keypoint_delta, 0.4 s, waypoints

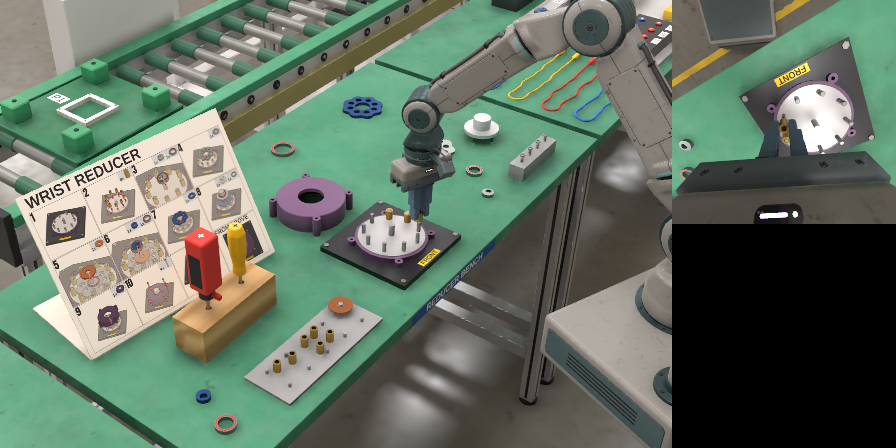R 156 1077 1510, 0 100 -1, -86 0 -51, 13. Base. Camera 1152, 0 59 81, 100 0 0

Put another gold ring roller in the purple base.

R501509499489500494510500506 B500500500
